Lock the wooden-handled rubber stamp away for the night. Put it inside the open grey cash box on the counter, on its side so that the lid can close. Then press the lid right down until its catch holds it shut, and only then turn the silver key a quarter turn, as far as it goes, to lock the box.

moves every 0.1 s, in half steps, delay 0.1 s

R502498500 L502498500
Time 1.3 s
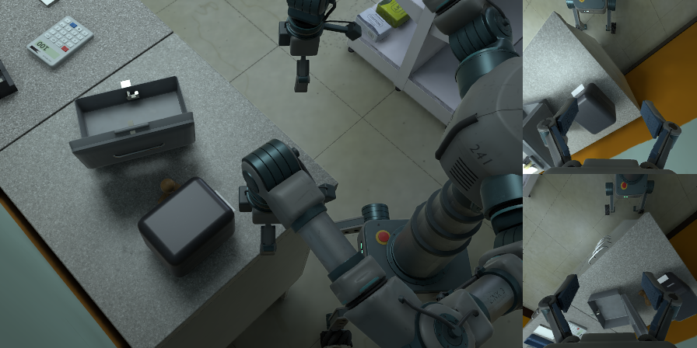C565 R525741426500600500502500400096e563699495 L508738339500600500503500400096e562696281

B499498503
B498494510
R504496501 L504496501 B496489521
B494483531
B493477541
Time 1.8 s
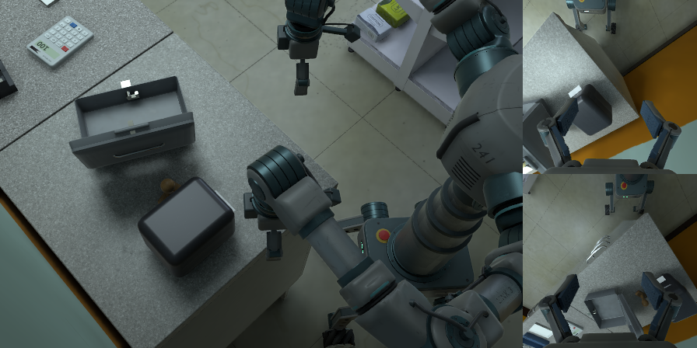C565 R525741424500600501507501400096e560699495 L511738336500600501508501400096e566696282

B491471551
B490467558
B489464565
B488462570
B487459575
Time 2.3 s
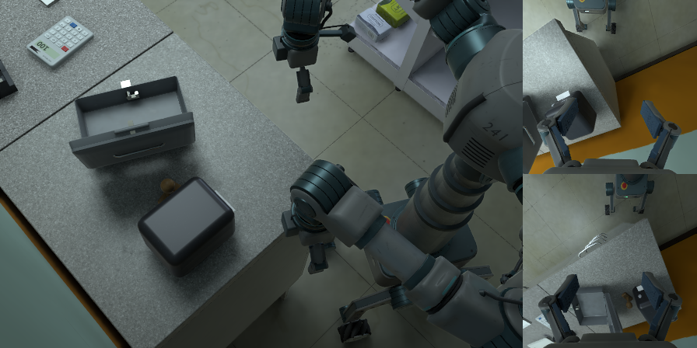C565 R523741419500600500528500404096e544699496 L528738330499600500529500404096e591696287

B487457578
B488456580
B488456580
B487456578
B487458575
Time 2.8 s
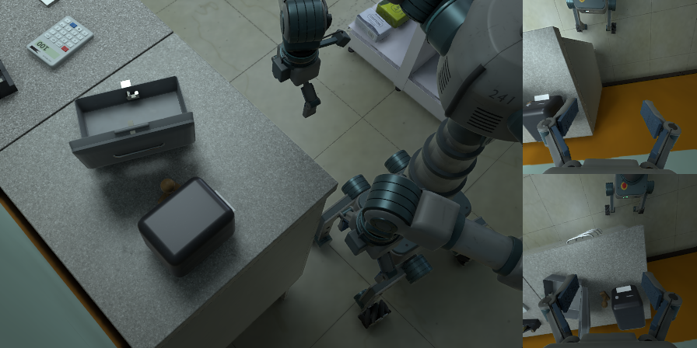C565 R522741409500600501555500416096e520699489 L553738326499600500555501417096e625696303

B488461572
B489464566
B490467559
B491471552
B493477543
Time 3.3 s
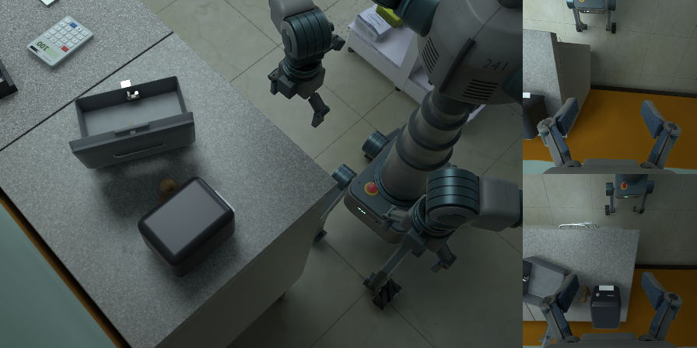C565 R523741403500600500572500431096e501699478 L572738329499600500573500432096e651696326

B494482534
B496487524
B497493513
hold
hold
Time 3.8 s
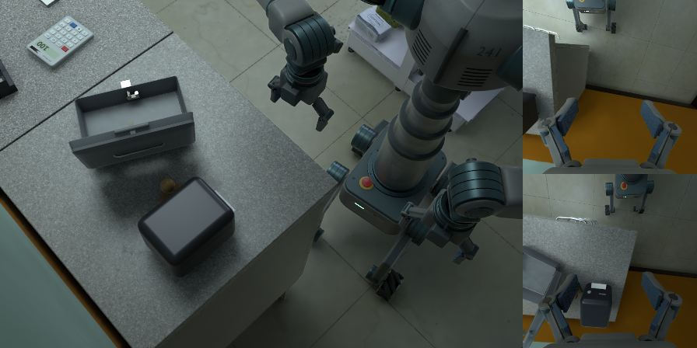C565 R524741400500600500580500440096e494699471 L581738332500600500580500441096e660696338

hold
hold
hold
hold
R490494498500508500460
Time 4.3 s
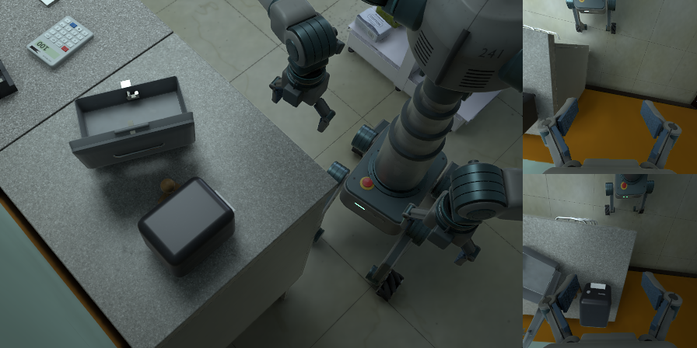C565 R524741399500600500580500440096e494699471 L581738331500600500580500440096e660696338

R477492492500516502500
R462490486501526504500
R452488482501534504500
R447488479501538504500
R444492481501538504500
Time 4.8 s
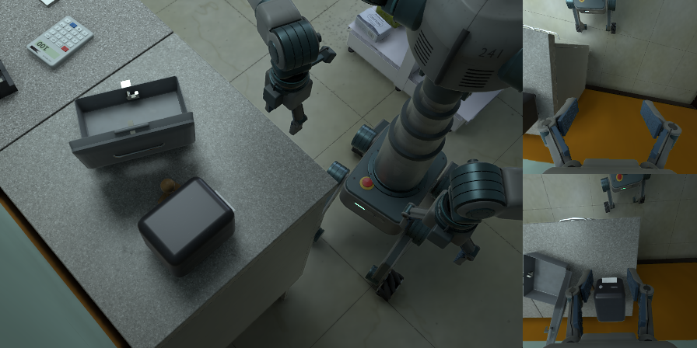C565 R516739396498600501567502426056e494698470 L581738332500600500580500440096e660696338

R446494481499538504500
R446496481499538504500e507494483
R445498479501538506500
R445498479501538506500
R447502479501538504500
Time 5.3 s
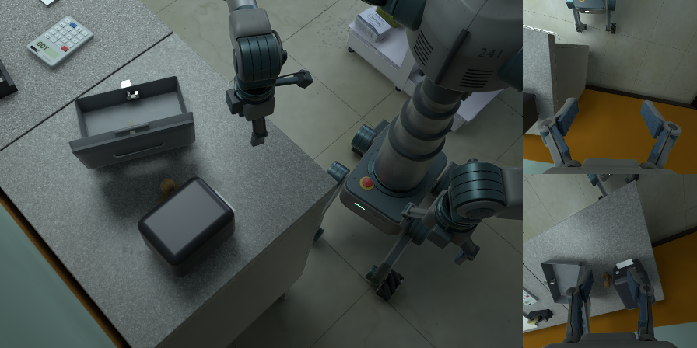C565 R499739390496600504533505406056e495697467 L581738332500600500580500440096e660696338

R447504479501538504500
R445506479501536506500
R446508481499536506500
R448512482499538506500
R447514479501540506500
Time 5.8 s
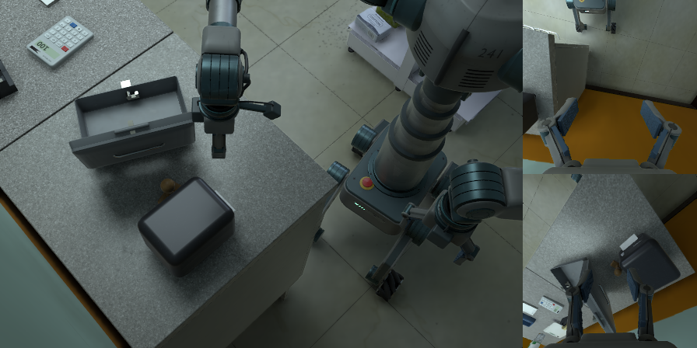C565 R485741385495600507502507400056e497699460 L581738332500600500580500440096e660696338

R449516480501538504500
R451520480499538504500
R450522482499538506500
R452524482501538506500
R454528482501538506500
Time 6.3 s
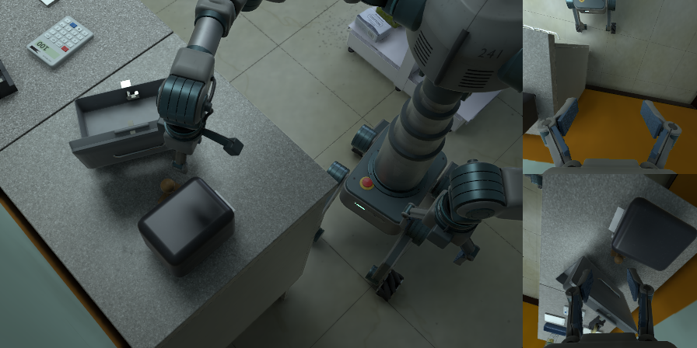C565 R469747379494599511462508408056e499703449 L581738332500600500580500440096e660696338

R456532485499536506500
R459534487499536504500
R467534491501532504500
R481526495501524504500
R492518499499516504500
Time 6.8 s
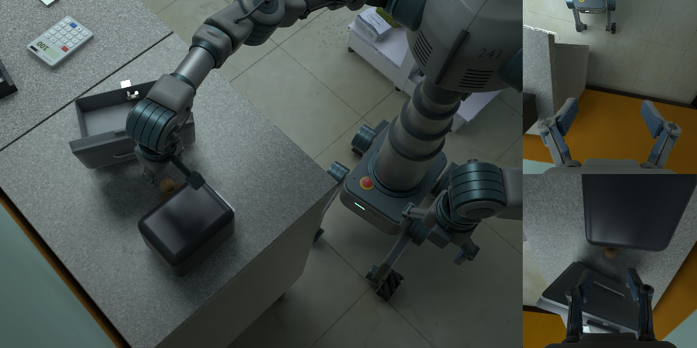C565 R458756376495599515434508425056e504711436 L581738332500600500580500440096e660696338

R499508504
R503504505500502502500
hold
hold
hold
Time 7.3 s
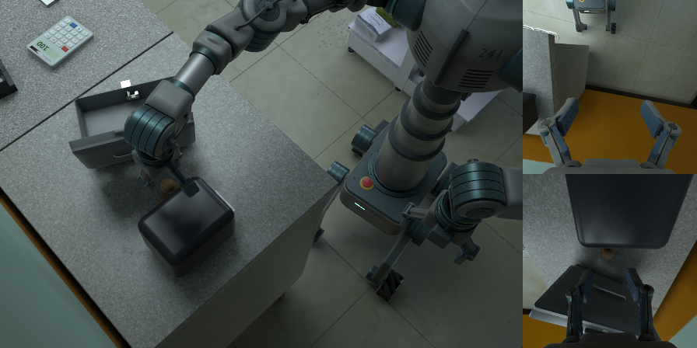C565 R456758375495599515430507429056e504713434 L581738332500600500580500440096e660696338

hold
R502516514498500498500
R498538522
R496554524498500498500
R499560518
R499566516498500500500e484524514
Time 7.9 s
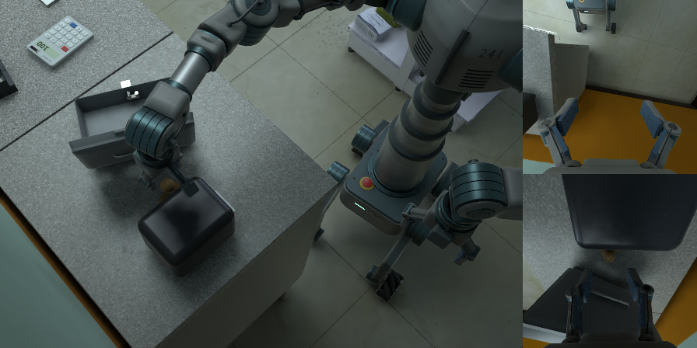C565 R456766378496599514430507429056e500715439 L581738332499600500580500440096e660696338

R500566512
R500560510
R500552510
R501540508
R503528507
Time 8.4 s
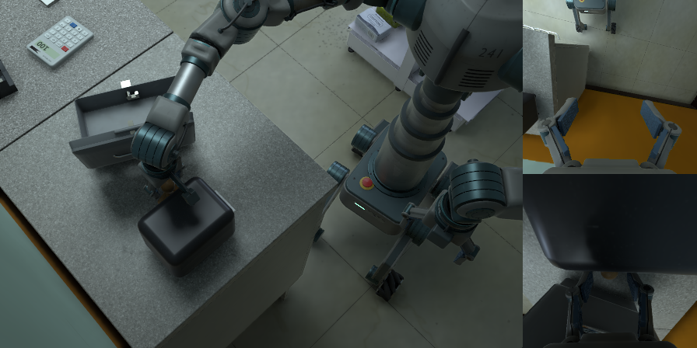C565 R455783381496599514430507429056e496721444 L581738332500600500580500440096e660696338

R503514507
hold
hold
R504496501500500500460
R504496501500500500460
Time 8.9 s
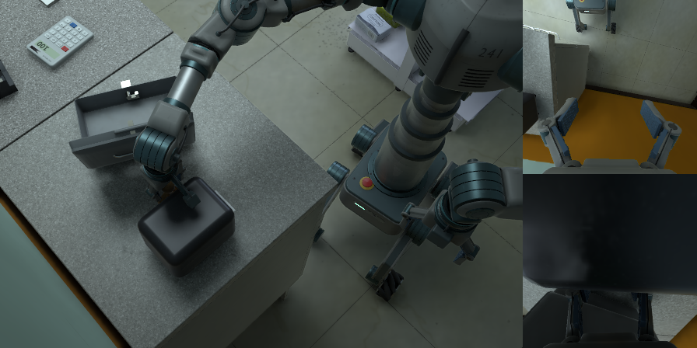C565 R455788382496599513430507429056e495723445 L581738332500600500580500440096e660696338

R504498503500500500460
R504496503500500500460
hold
hold
hold
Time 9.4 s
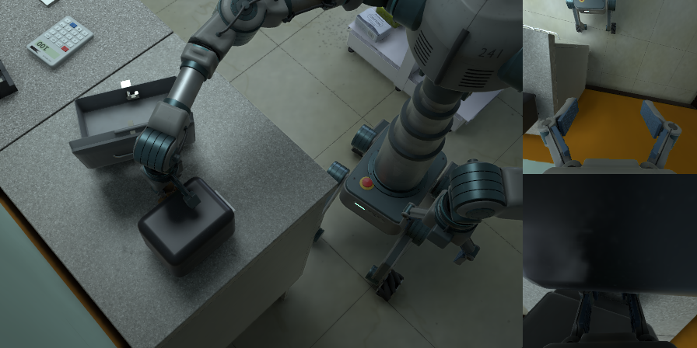C565 R455788381496599514430507429029e495723444 L581738332500600500580500440096e660696338

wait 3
R506494503
R505494505
hold
R504494503
hold
hold
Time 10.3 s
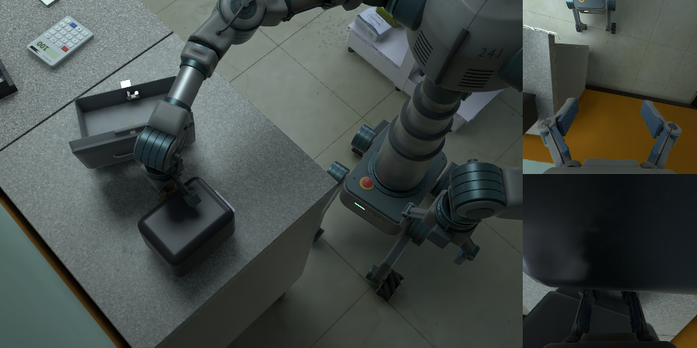C565 R455788382496599513430507429029e495723445 L581738332500600500580500440096e660696338

R504482499
R505460497
R507438495
R507422497
R504410499
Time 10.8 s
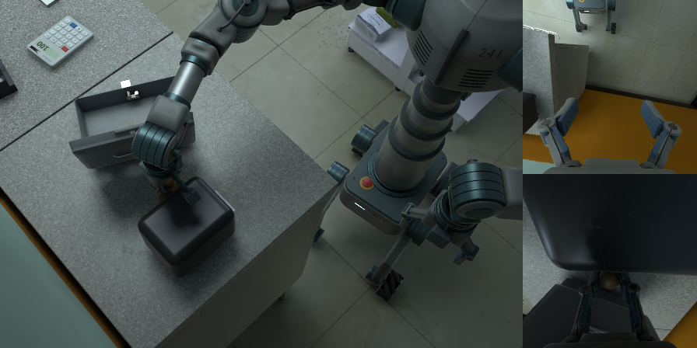C565 R456780380496599513430507428029e496720444 L581738332500600500580500440096e660696338

R504402501
R504396503500502500500
R503392505498506502500
R503402505491516503500
R503414507488526502500
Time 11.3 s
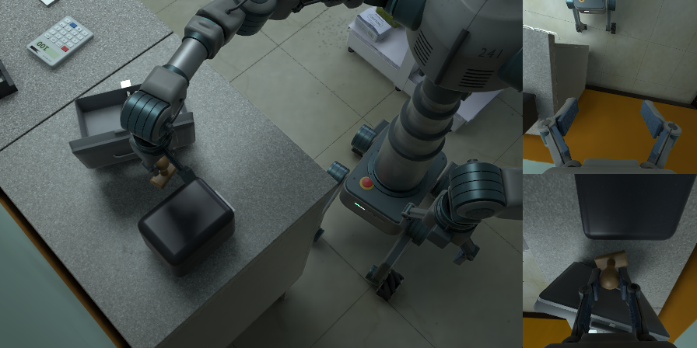C565 R456754380496599512429506430029e500710441 L581738332500600500580500440096e660696338

R501424508483532503500
R499424508483534503500
R496424512483534503500
R496424514483534503500
R494426515481534503500
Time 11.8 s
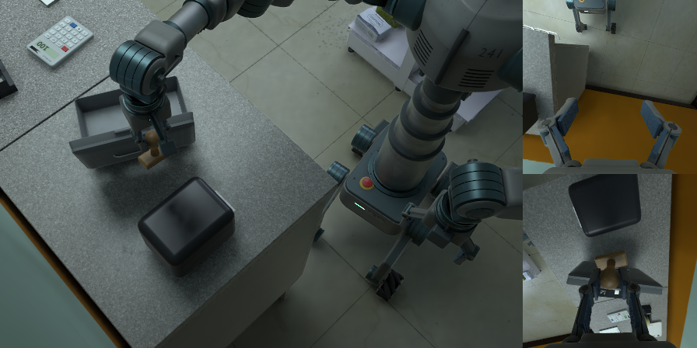C565 R455733381495600499412495453029e502700445 L581738332500600500580500440096e660696338

R491426519481534503500
R486430524483534503500
R483432530483534503500
R478440535483534503500
R471450542481534503500e498482536
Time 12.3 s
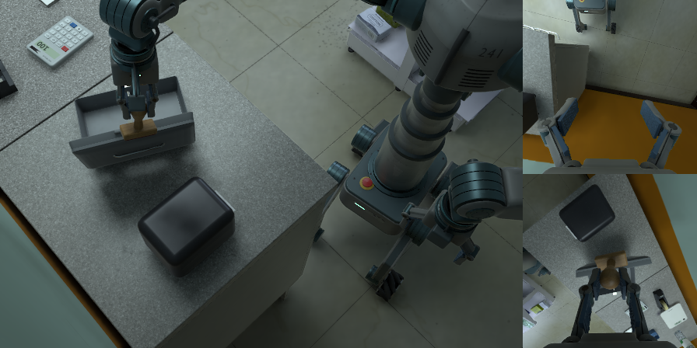C565 R451714386489598485402487485029e503693451 L581738332500600500580500440096e660696338

R466470549481534503500
R462490557483534503500
R463510555483534503500
R463528551481534503500
R466542547481534503500
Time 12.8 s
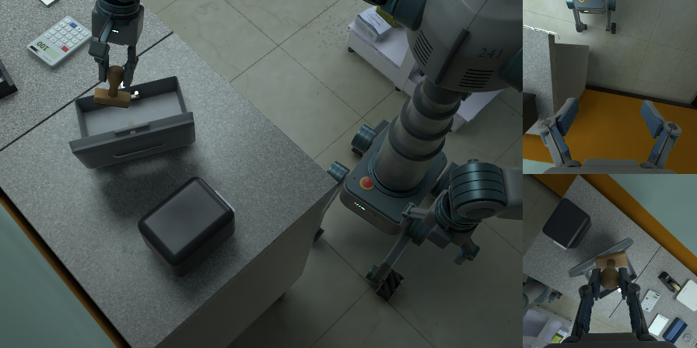C565 R441709399479594474403484519029e498691469 L581738332499600500580500440096e660696338

R471548542483534503500
R478554535483534503500
R481558531483534503500
R481558527481534503500
R482560525481534503500e492532547
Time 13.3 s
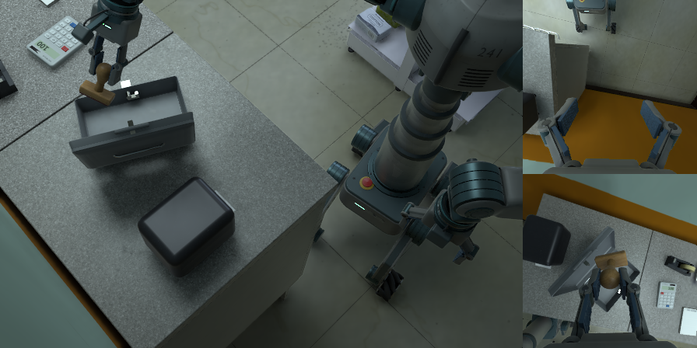C565 R433724410467589468415487551029e492700491 L581738332500600500580500440096e660696338

R484562524484534501500
R486562522483534503500
R488564522483534503500
R489566520481534503500
R489566516481534503500e493544521 L504498501
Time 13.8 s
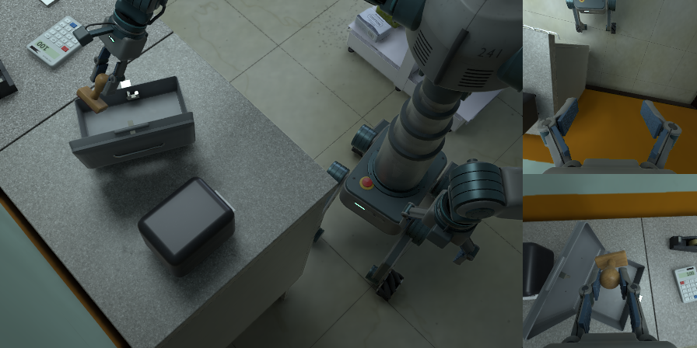C565 R428740415454583467434494575029e491710503 L581738332500600500580500440096e660696338

R492568515483534503500
R492566515483534503500
R494566513481534503500
R494566511482532501500
R496564510484530501500e493528493
